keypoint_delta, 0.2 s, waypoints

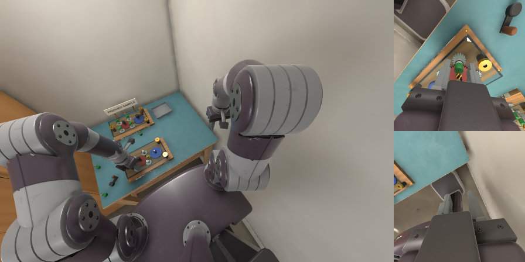R 92 516 347, 1 100 0, 97 -1 25, 36. L -334 697 207, 0 100 0, -92 0 38, 38. Base. Camera 764, 0 85 52, 100 0 0

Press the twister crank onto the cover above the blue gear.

R500500500500500500500500499 L500496499500500501500500502 B500500500
